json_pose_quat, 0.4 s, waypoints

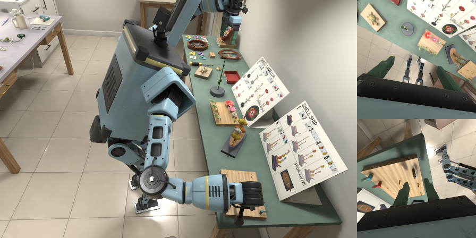R 241 -610 85, 15 38 -91, -93 37 0, 38. L 504 81 443, 0 0 -100, 0 -100 0, 110. Base. Camera -170 -936 890, 30 69 -66, 94 -33 8
{"right": {"position": [0.241, -0.610, 0.085], "rotation": [0.173, -0.549, 0.809, 0.119], "gripper": 0.038}, "left": {"position": [0.504, 0.081, 0.443], "rotation": [0.001, 1.000, 0.001, 0.001], "gripper": 0.110}, "base": [0.000, 0.000, 0.000]}

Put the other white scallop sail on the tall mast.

{"right": {"position": [0.242, -0.609, 0.041], "rotation": [0.178, -0.549, 0.807, 0.122]}}
